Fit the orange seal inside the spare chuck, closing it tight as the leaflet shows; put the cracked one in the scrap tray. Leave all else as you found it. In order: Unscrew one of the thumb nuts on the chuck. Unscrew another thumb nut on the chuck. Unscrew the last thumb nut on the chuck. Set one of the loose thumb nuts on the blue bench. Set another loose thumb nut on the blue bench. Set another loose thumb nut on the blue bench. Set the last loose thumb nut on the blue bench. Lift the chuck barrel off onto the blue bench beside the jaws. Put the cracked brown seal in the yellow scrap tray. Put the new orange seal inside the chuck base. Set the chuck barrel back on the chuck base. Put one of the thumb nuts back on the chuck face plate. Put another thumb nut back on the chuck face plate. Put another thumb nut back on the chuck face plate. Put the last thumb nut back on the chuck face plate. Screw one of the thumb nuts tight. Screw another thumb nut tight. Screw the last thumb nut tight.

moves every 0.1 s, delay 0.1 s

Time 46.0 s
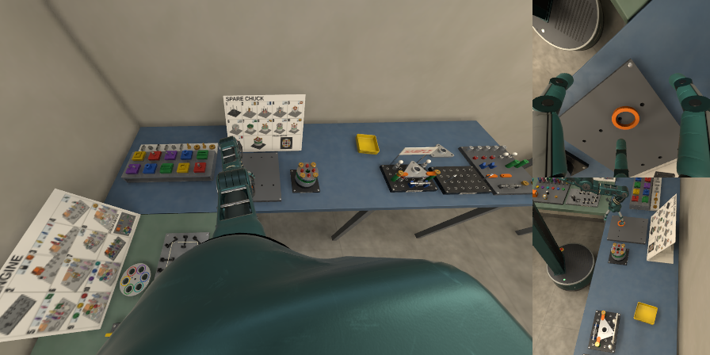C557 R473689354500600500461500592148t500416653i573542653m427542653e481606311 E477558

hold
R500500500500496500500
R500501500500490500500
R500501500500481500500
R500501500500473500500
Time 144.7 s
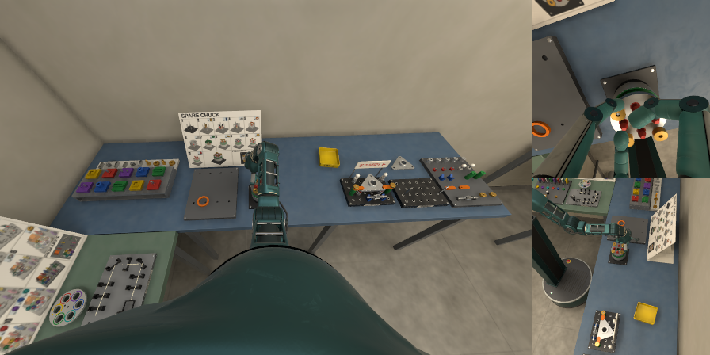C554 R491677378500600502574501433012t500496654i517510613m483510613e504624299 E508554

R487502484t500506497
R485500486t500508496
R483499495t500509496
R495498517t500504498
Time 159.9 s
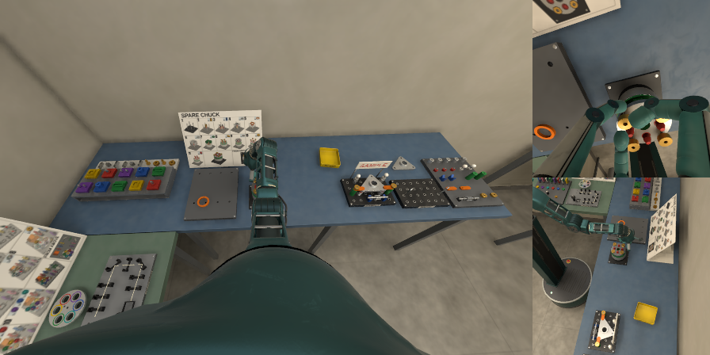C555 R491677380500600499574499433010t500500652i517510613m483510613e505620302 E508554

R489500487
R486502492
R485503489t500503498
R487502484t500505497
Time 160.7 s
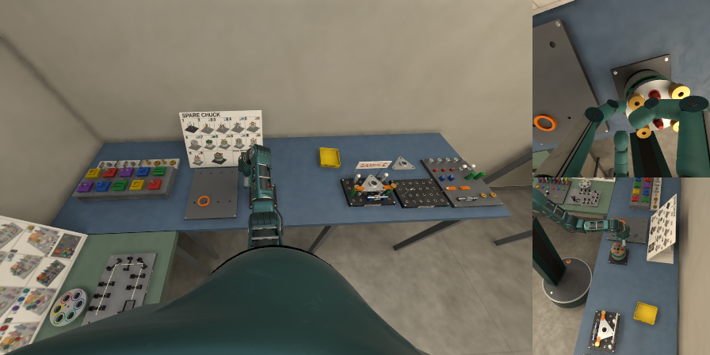C554 R483677374500600500574500433010t500501652i517510613m483510613e501626297 E508554

R525500524t500498501
R528501500t500498501
R514501485
R498500482
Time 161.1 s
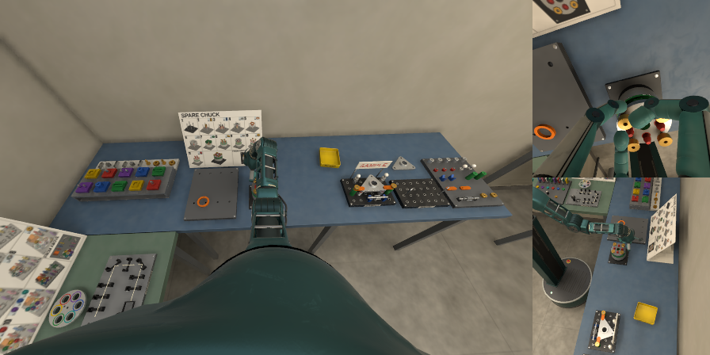C555 R491677380500600499574499433010t500501652i517510613m483510613e505620302 E508554

R490500487
R487502492
R486503489t500504498
R487502485t500506497
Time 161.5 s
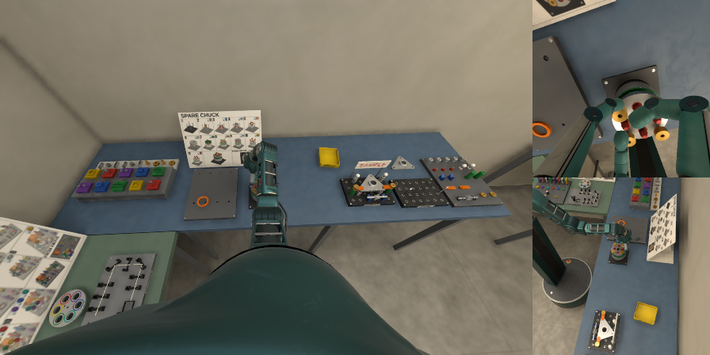C554 R489677377500600501574501433013t500496655i517510613m483510613e503624298 E508554

R483500485
R482499493t500508496
R495498516
R512499533t500499500
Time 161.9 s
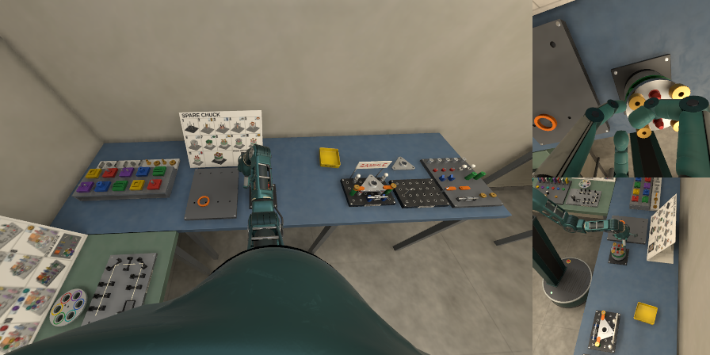C554 R483677374500600500574500433010t500501652i517510613m483510613e501626297 E508554

R525500523t500498501
R529501502
R519500492
R507498494
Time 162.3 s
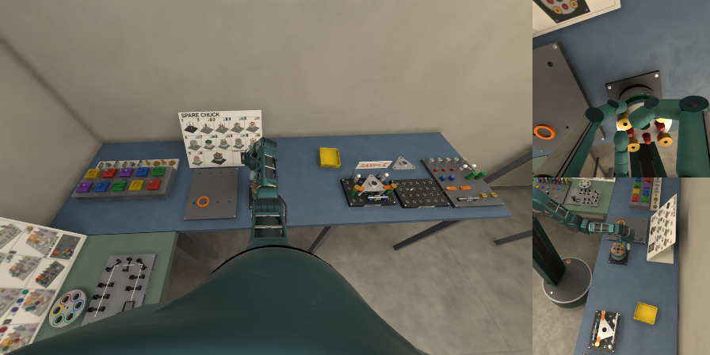C555 R491677380500600499574499433010t500500652i517510613m483510613e505619302 E508554

hold
hold
hold
hold
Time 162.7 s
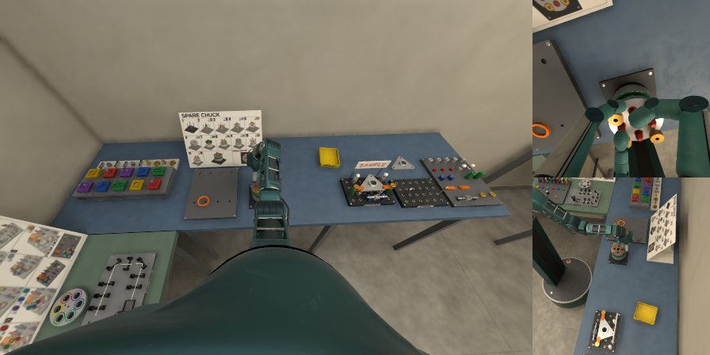C554 R493677380500600500574500433010t500500652i517510613m483510613e506620303 E508554

R496500493
R491500486
R488501488
R487502491
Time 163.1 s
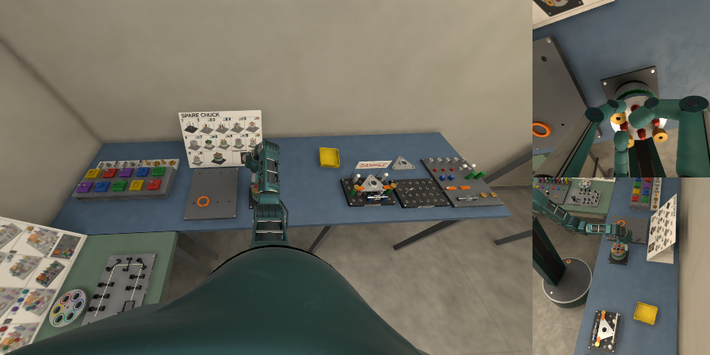C554 R491677378500600501574500433010t500500653i517510613m483510613e504623300 E508554

R487503488
R490502485t500505498
R486500487t500507497
R484499496t500507496
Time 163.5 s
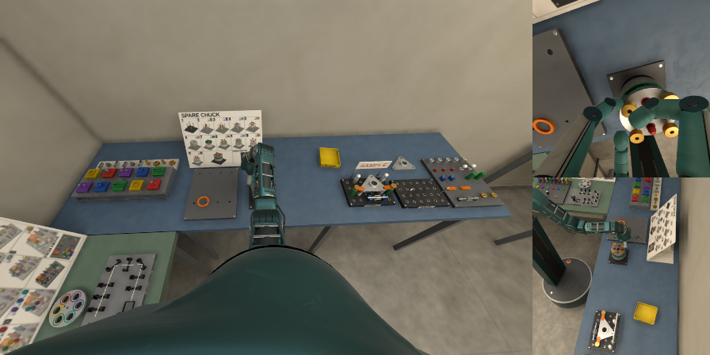C554 R487677374500600500574500433013t500495655i517510613m483510613e503625296 E508554

R495499518t500503498
R512499534t500499500
R525500522t500498501
R528501499
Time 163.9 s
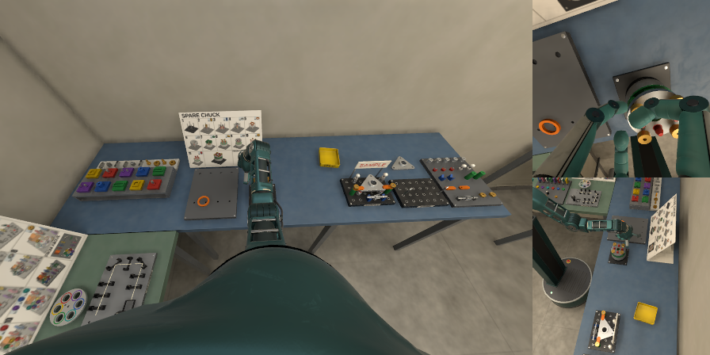C554 R485677381500600500574499433011t500502651i517510613m483510613e502620303 E508554

R515501485
R499499483
R490500488
R487502492t500501500
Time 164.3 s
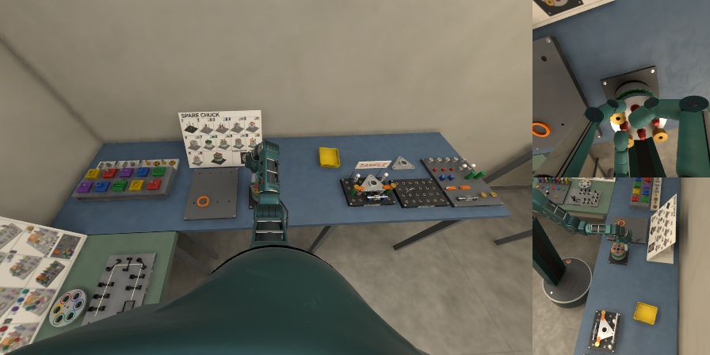C554 R491677378500600501574500433010t500499653i517510613m483510613e504623300 E508554

R486504489
R489502486
R486500487t500507497
R483499495t500508496
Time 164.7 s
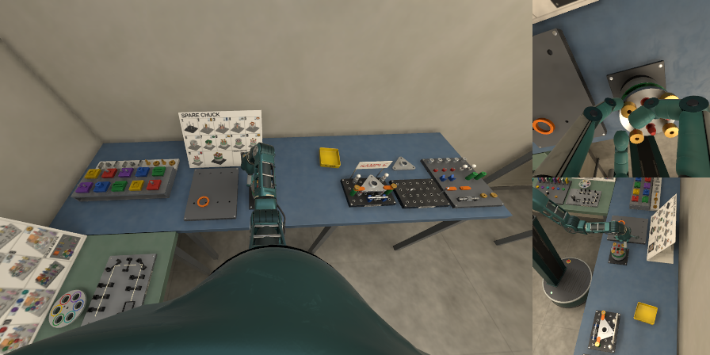C554 R487677374500600500574500433013t500495655i517510613m483510613e503625296 E508554

R495498517t500504498
R512499534t500499500
R524500523t500498501
R528501500
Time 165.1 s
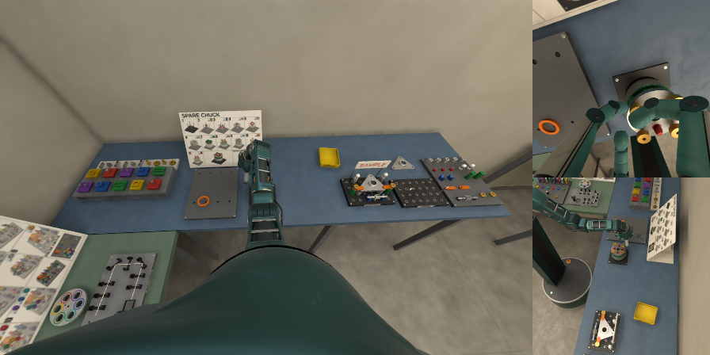C554 R485677381500600500574500433011t500502652i517510613m483510613e502620304 E508554

R515501485
R499500482
R489500487
R487502492
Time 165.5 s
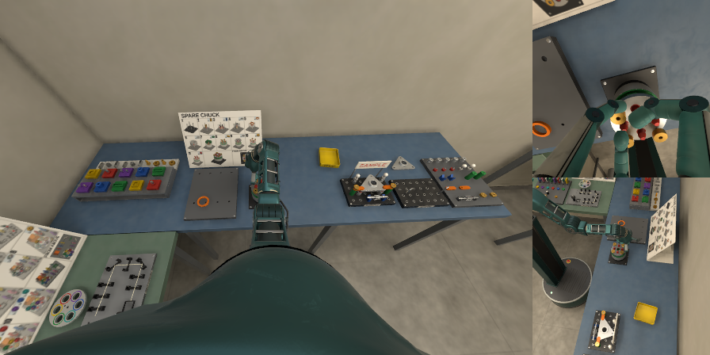C554 R491677378500600501574500433010t500499653i517510613m483510613e504623300 E508554

R487504489
R490502486t500507497
R486500487t500508496
R484499495
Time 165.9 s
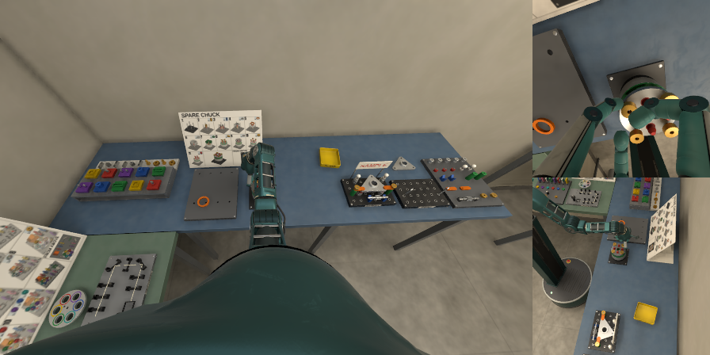C555 R487677374500600500574500433013t500496655i517510613m483510613e503625296 E508554

R495498517
R511499534t500499500
R524500523t500498501
R528501500
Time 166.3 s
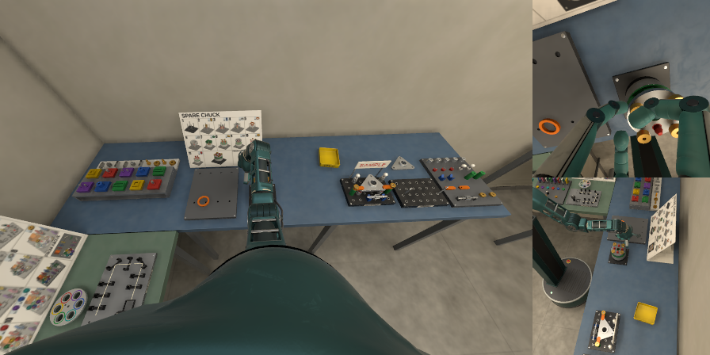C554 R485677381500600500574500433011t500502651i517510613m483510613e502620304 E508554

R515501485t500499501
R499500482
R490500487
R486502492
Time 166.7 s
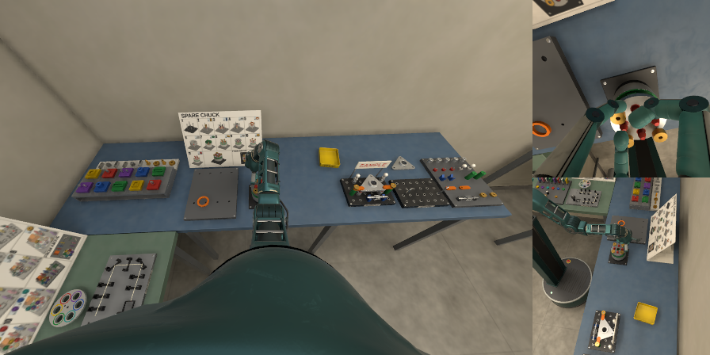C554 R491677378500600501574500433010t500499653i517510613m483510613e504623300 E508554

R486504489
R489502485t500506497
R486500487t500507496
R483499495t500508496
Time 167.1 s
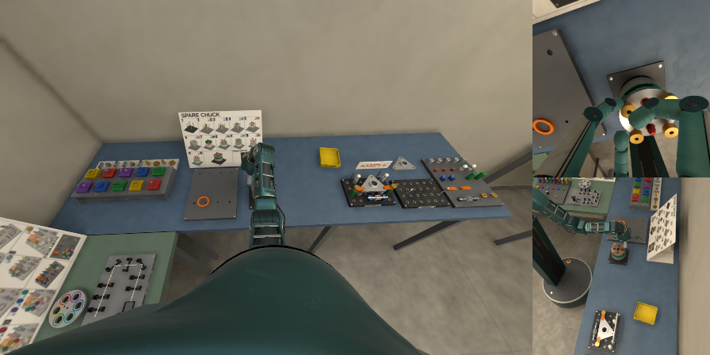C555 R487677374500600500574500433013t500495655i517510613m483510613e504625296 E508554

R495498518t500503498
R512499534t500499500
R524500522t500498501
R528501501
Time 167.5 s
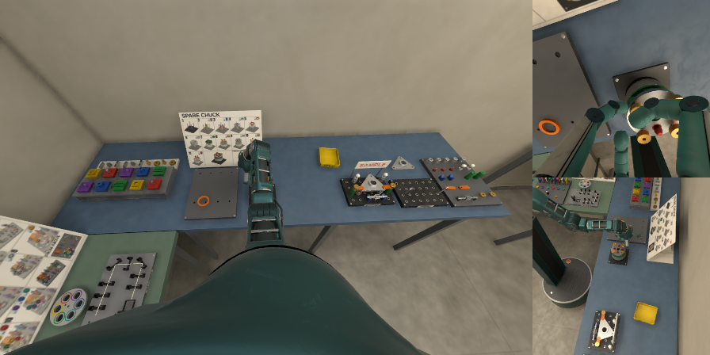C554 R485677381500600500574500433011t500502651i517510613m483510613e502620304 E508554

R520500492
hold
hold
hold
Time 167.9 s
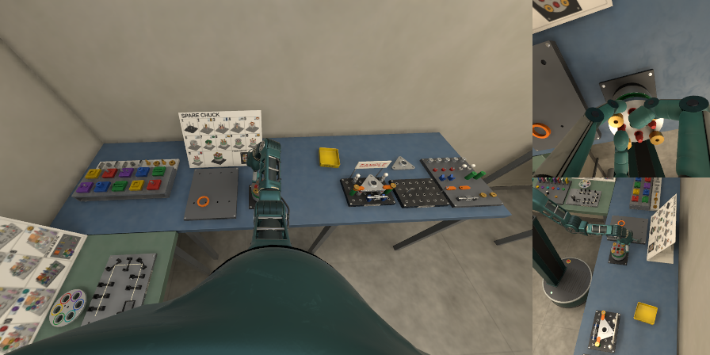C554 R493677380500600500574500433010t500500652i517510613m483510613e505620303 E508554

hold
hold
R496500493
R491500487
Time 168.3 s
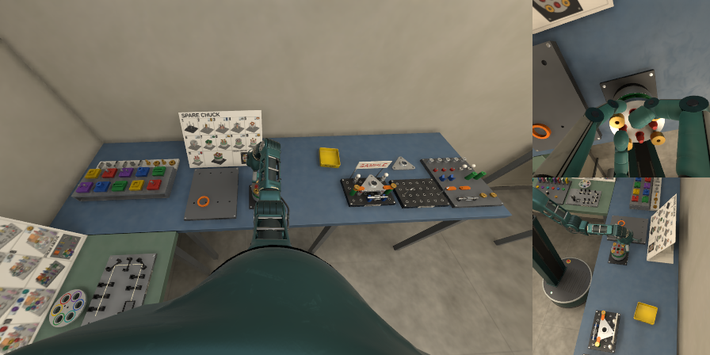C554 R493677380500600500574500433010t500500652i517510613m483510613e506620302 E508554

R489501488
R488502492
R488503488
R490502485t500506497
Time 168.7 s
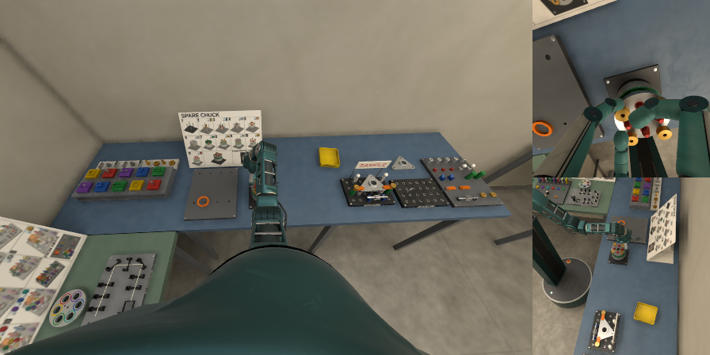C554 R489677377500600501574501433013t500496655i517510613m483510613e503623299 E508554

R487500488
R484499497t500507497
R496498517t500503499
R512499533t500499500
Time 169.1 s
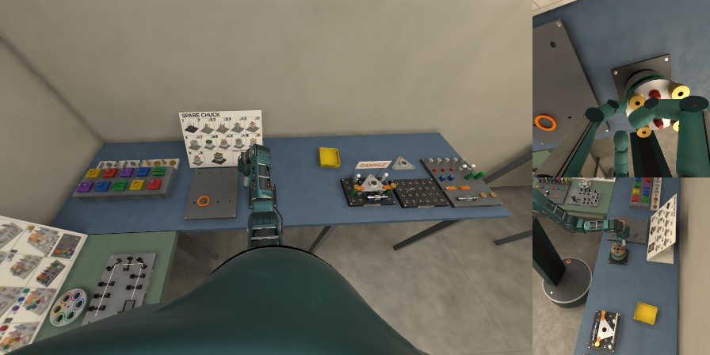C554 R483677374500600500574500433011t500501652i517510613m483510613e501626297 E508554

R524500522t500498501
R528501500
R516501486
R499500483
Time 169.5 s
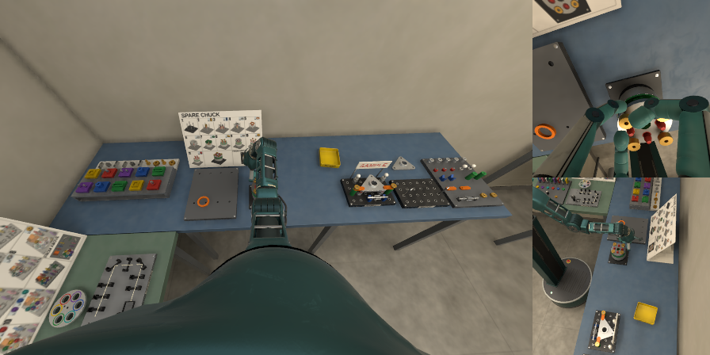C555 R491677380500600499574499433010t500500652i517510613m483510613e505620302 E508554

R489501488
R486502492
R486504488
R489502485t500505497
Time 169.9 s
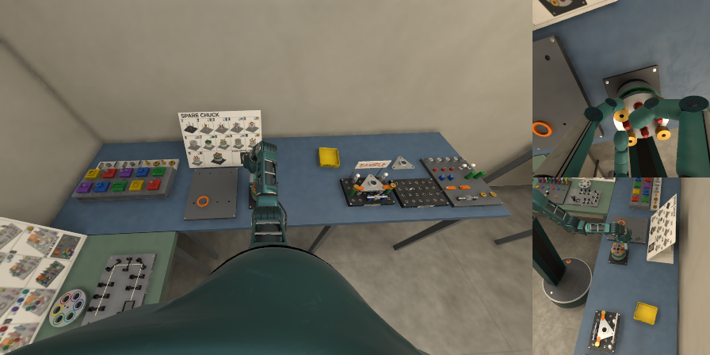C554 R489677377500600501574501433013t500496655i517510613m483510613e503624298 E508554

R486500487t500506497
R484499496t500507496
R496498518t500502499
R512499534t500499500
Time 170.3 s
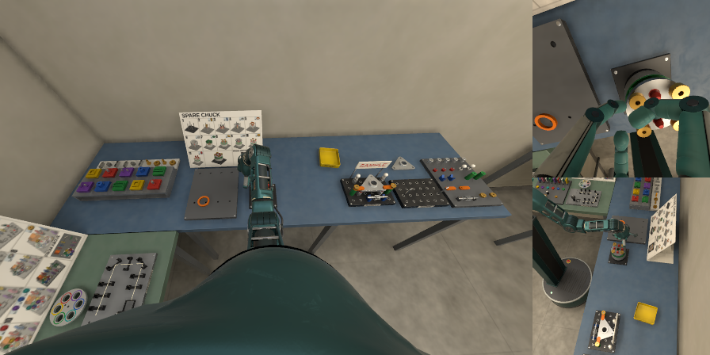C554 R483677374500600500574500433010t500501652i517510613m483510613e501626297 E508554

R524500522t500498501
R529501501
R520500492
hold
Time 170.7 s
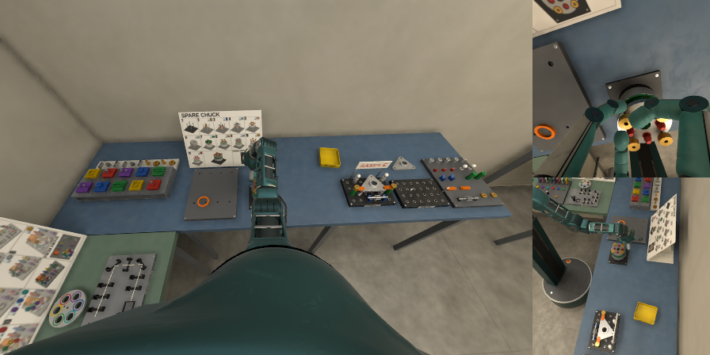C555 R491677380500600499574499433010t500500652i517510613m483510613e505619302 E508554

hold
R499501501
hold
hold
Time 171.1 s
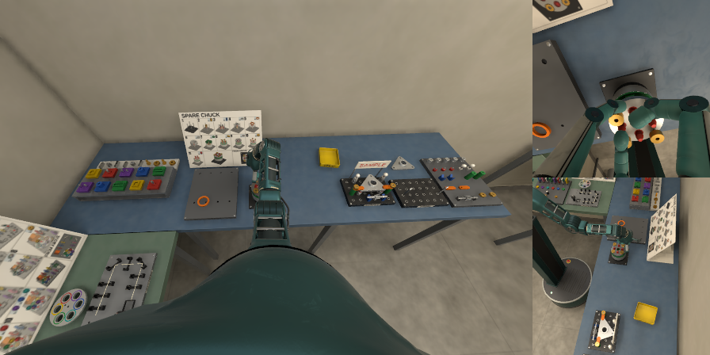C554 R493677380500600500574500433010t500500652i517510613m483510613e506620303 E508554

R501491499
R500483499500498500500
R499485498500490500500
R497491497500480500500
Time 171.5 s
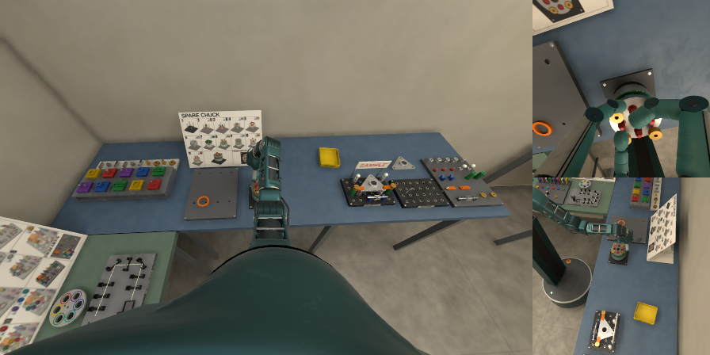C554 R493674380500600500575500434010t500500652i517510613m483510613e505620303 E508554

R496495495500472500500
R496496494499467500500
R497495494499465501500
R497495493499465501500
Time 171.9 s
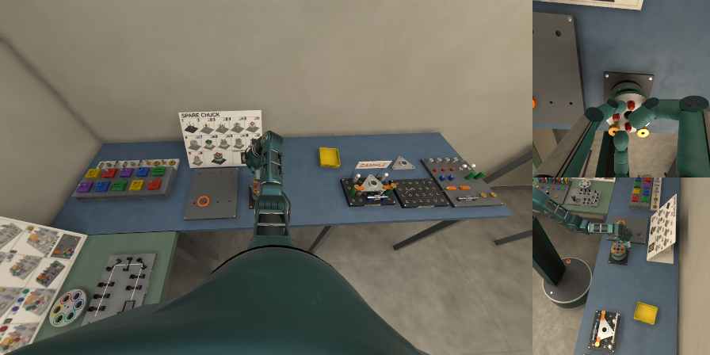C554 R492671378501600500594500467010t500500652i517510613m483510613e507616306 E508554

R497496493500466500500
R496496494500469500500
R497497496500477500500
R498498498499484500500
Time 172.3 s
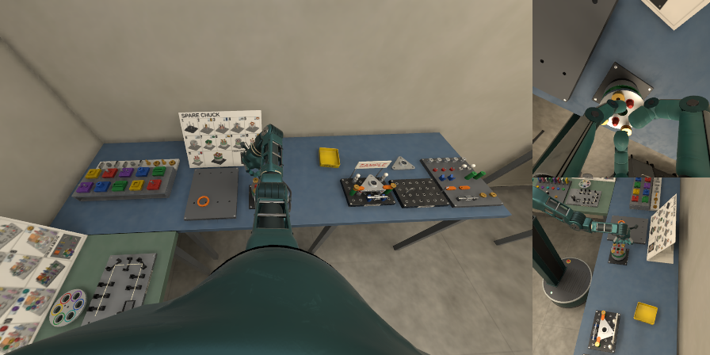C554 R490669375500600500599500517010t500500652i517510613m483510613e506609312 E508554

R499499498499492500500
hold
hold
hold
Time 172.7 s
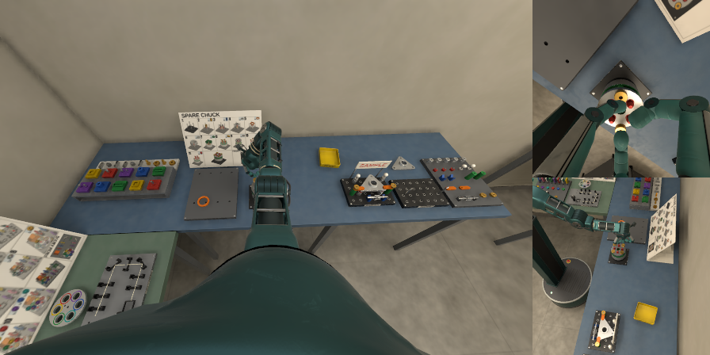C554 R490668374500600500595500531010t500500652i517510613m483510613e506606314 E508554

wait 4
Rt500496502i501501504m499500504
Rt500475508i509505521m491505521
Rt500447508i530517537m470517537
Rt500431500i544525534m456525534
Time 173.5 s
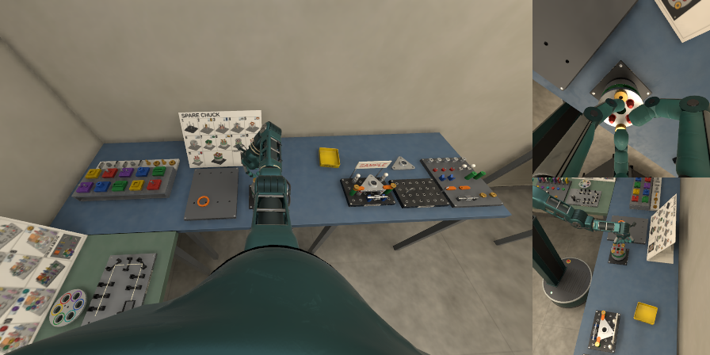C554 R490668375500600500595500531018t500492656i519511620m481511620e506606314 E508554

Rt500442493i545526517m455526517
Rt500467491i529517502m471517502
Rt500487495
hold
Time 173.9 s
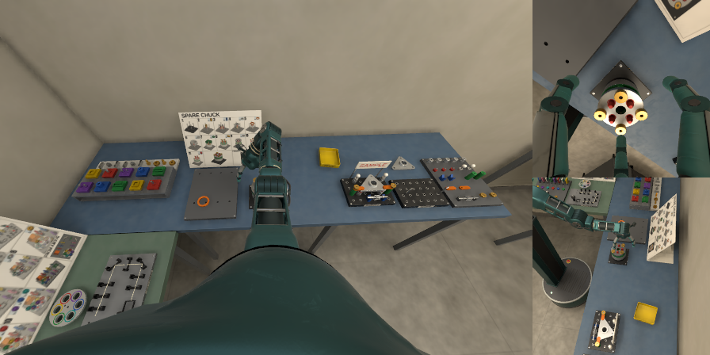C554 R490668375500600500595500531143t500419654i569540654m431540654e506606314 E508554

hold
Rt500508500i495497500m505497500
Rt500514500i490494500m510494500
Ri489494500m511494500
Rt500508500i490494500m510494500
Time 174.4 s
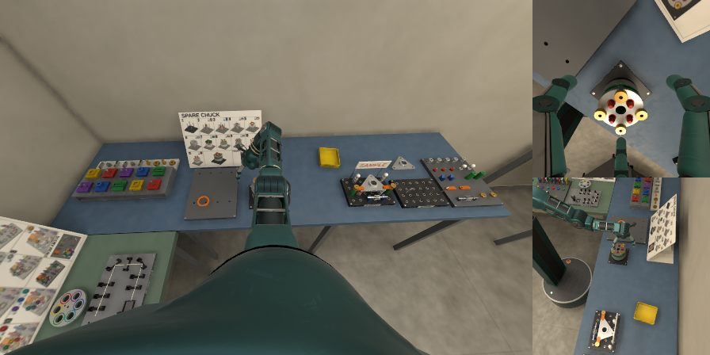C554 R490668375500600500595500531137t500424653i567539653m433539653e506606314 E508554

Rt500505500i490494500m510494500
Rt500504500i490494500m510494500
Rt500505500i490494500m510494500
Rt500507500i490494500m510494500
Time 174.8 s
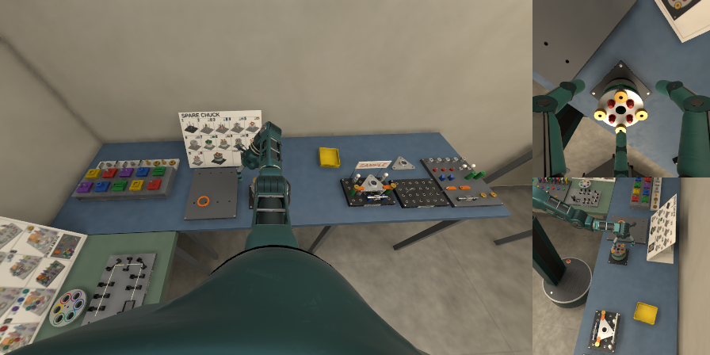C554 R490668375500600500595500531111t500433653i554531652m446531653e506606314 E508554

Rt500508500i490494500m510494500
Rt500508500i490494500m510494500
Rt500509500i490494500m510494500
Rt500509500i490494500m510494500
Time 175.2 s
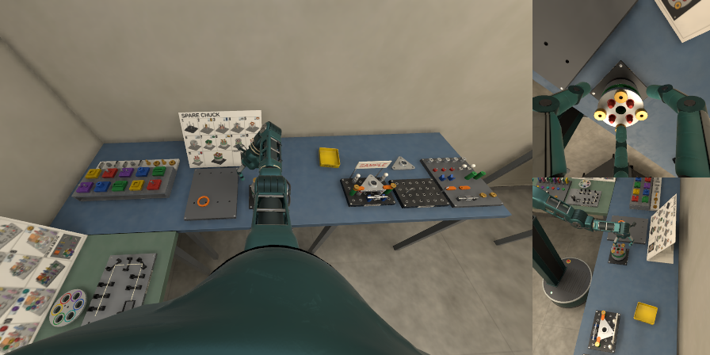C554 R490668375500600500595500531087t500442653i542524652m458524653e506606314 E508554

Rt500508500i490494500m510494500
Rt500511500i489494500m511494500
Rt500512500i490494500m510494500
Rt500513500i495497500m505497500
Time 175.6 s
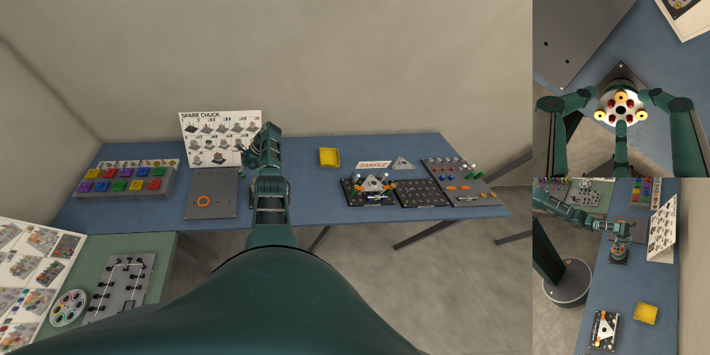C554 R490668375500600500595500531060t500454653i530517653m470517653e506606314 E508554

Rt500513500i496498500m504498500
Rt500504499i498499499m502499499
Rt500511496i483490493m517490493
Rt500503500i499499500m501499500
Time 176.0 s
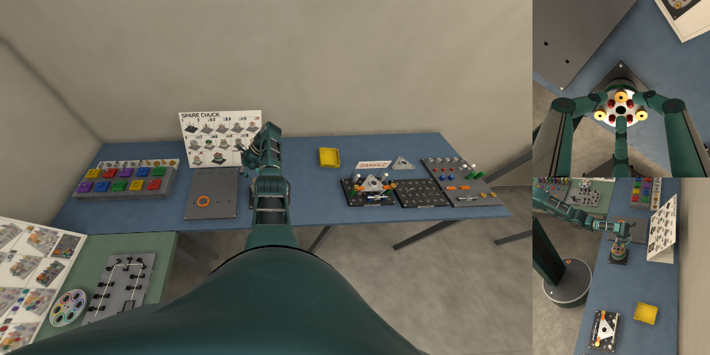C554 R490668375500600500595500531041t500469653i524514652m476514652e506606314 E508554

Rt500508498i492495497m508495497
Rt500520492i480489488m520489488
R500502499t500500501i506503502m494503502
R501507499
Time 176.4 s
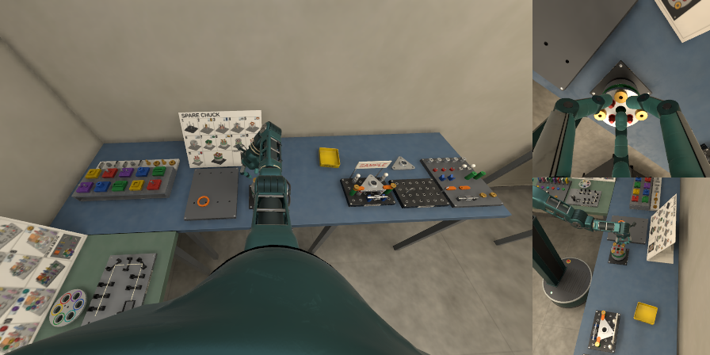C554 R490668375500600500595500531013t500481649i511506647m489506647e506606314 E508554

R501513499
R501516500
R500515500
R500512500
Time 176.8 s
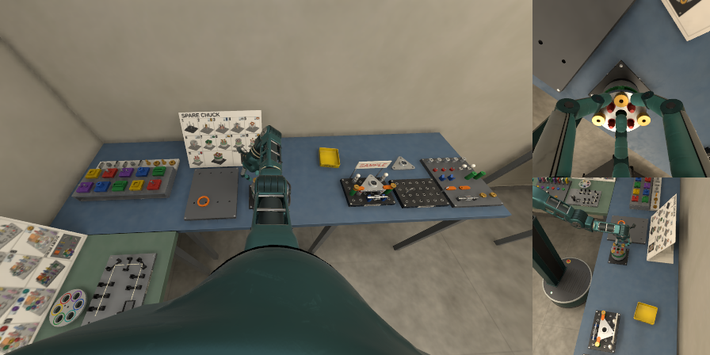C554 R490673374500600500595500531034t500474652i522513652m478513652e506605315 E508554

R500508500
hold
R500501500
hold
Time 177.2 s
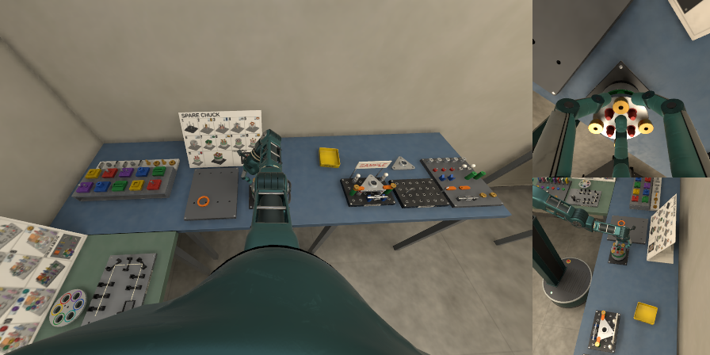C554 R490677374500600500595500531035t500474652i523513652m477513652e506604316 E508554

hold
Rt500505500i496498500m504498500
hold
Rt500505500i496498500m504498500
Rt500505500i496498500m504498500
Rt500505500i496498500m504498500
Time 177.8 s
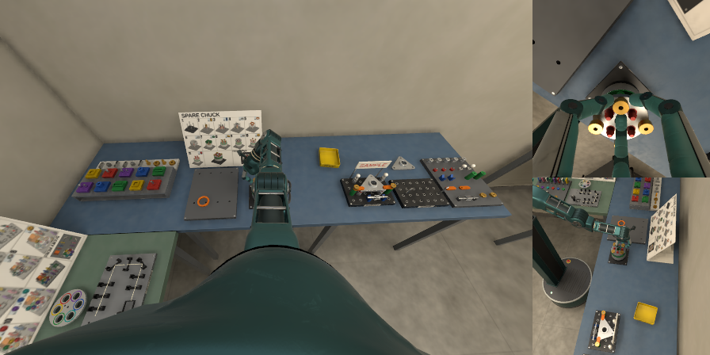C554 R490677374500600500595500531027t500479652i519511652m481511652e506604316 E508554

Rt500499500i496498500m504498500
Rt500502499i499499499m501499499
Rt500507497i493496496m507496496
R500500500t500512495i488493493m512493493
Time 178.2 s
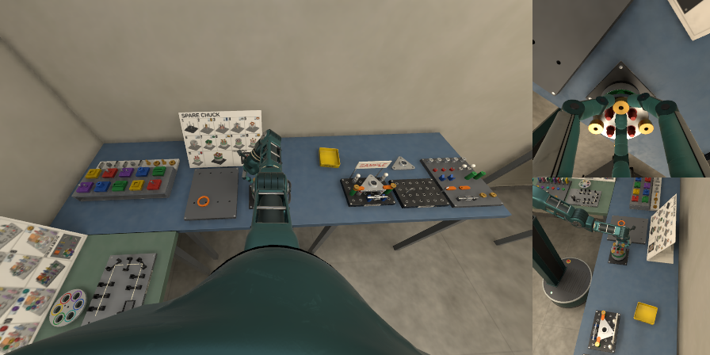C554 R490677374500600500595500531023t500480653i517510653m483510653e506604316 E508554

Rt500515493i484491491m516491491
R500496500m515491492
R500490500t500513494i485491492
R499485496500502500500
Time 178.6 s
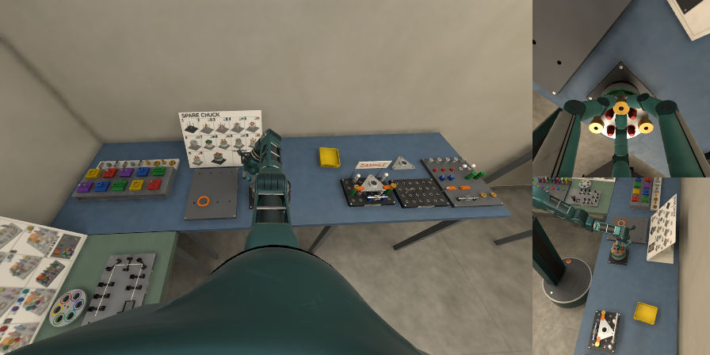C554 R490676374500600500595500531019t500482652i516509651m484509651e506604315 E508554

R496483487500504500500
R492486476500506500500
R489492464500508500500
R487497456500509500500
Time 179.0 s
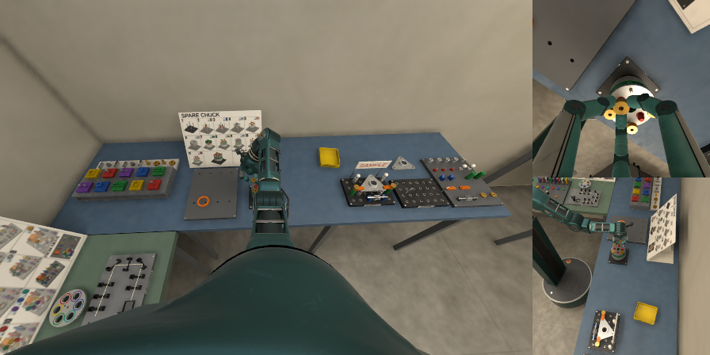C554 R488669367500600500597500524019t500482652i516509651m485509651e505615307 E508554

R486499452500509500500
R485503451499508500500
R486513455499508500500
R489525463499510500500
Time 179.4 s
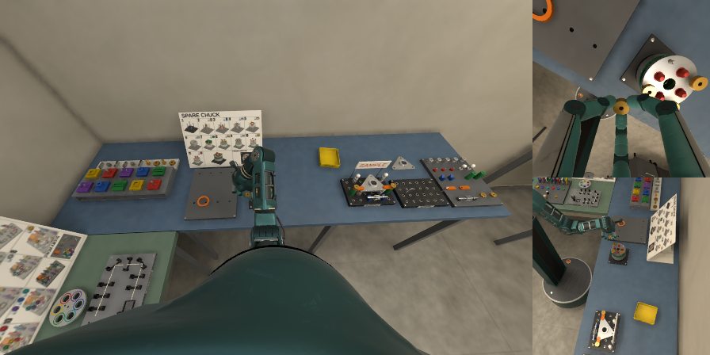C554 R482670347500600501599500512019t500482652i516509651m485509651e503632288 E508554

R493538478499512500500
R497546491500513500500
R500548498500512500500
R501542500500511500500
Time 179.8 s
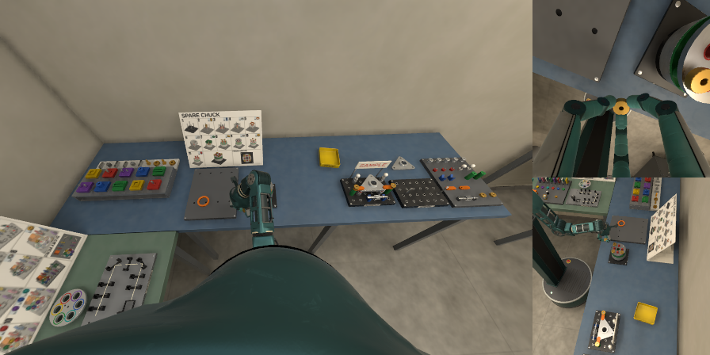C554 R479687338500600500600500494019t500482652i516509651m485509651e502639274 E508554

R500531501500508500500
R500521500501504500500
R500514500501502500500
R500510500
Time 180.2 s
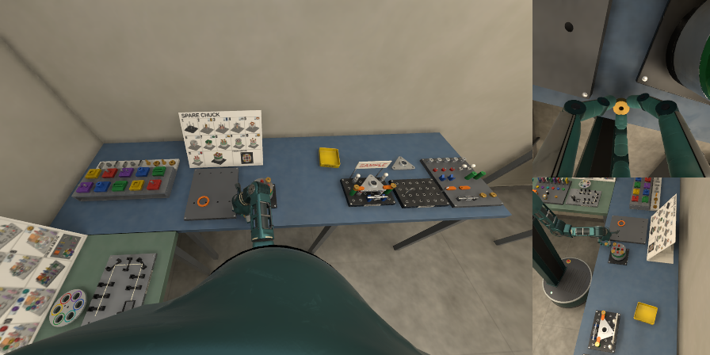C554 R479699338500600500599500484019t500482652i516509651m485509651e503640270 E508554

R500505500
hold
R500500500
hold
Rt500509496i491494495m509494495
Rt500502499i498498499m502499499
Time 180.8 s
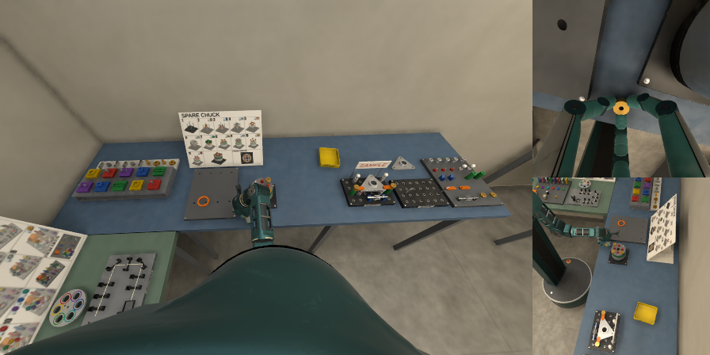C554 R479702339500600500599500483019t500482652i516509651m485509651e502640270 E508554

Rt500499500i501500500m499500500
Rt500499500i501501500m499501500
Rt500498500i501501500m499501500
Rt500498500i502501500m498501500
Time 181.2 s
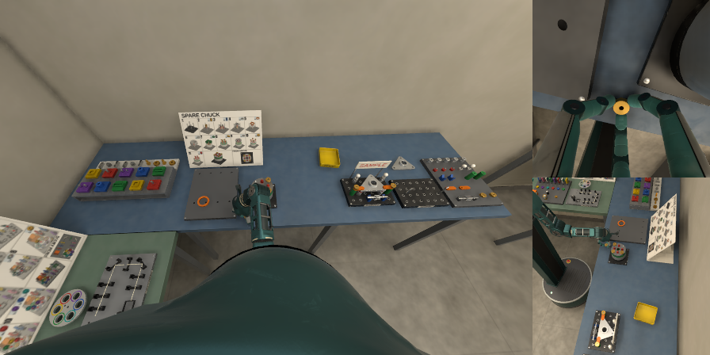C554 R479701339500600500599500483023t500480652i517510652m483510652e502640270 E508554

Rt500494500i504502500m496503500
Ri504502500
hold
Rm498501500
